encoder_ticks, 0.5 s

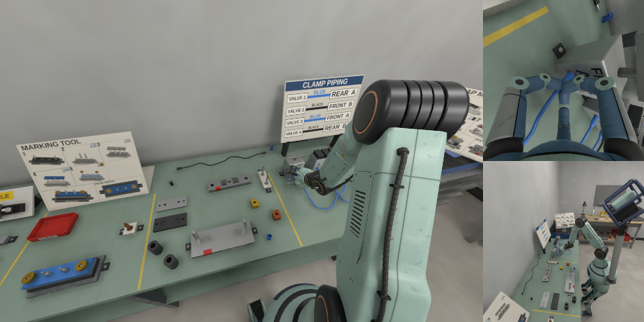R joints 30 31 129 141 35 -105, 488 -200 42, 71 -4 -70, 31 -88 37, 2, tips 0 -11 133, 5 3 129, -9 6 134. Torso joints 298. Base. Head -15 45. Camera 50 189 673, 68 -18 -71, -26 -97 0
2389,2404,3512,3654,2445,856,2,0,-11,133,5,3,129,-9,6,134,298,0,0,2048,1879,2560

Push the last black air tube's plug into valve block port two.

2391,2403,3514,3653,2444,856,20,0,-19,133,15,9,132,-16,9,132,298,0,0,2048,1879,2559
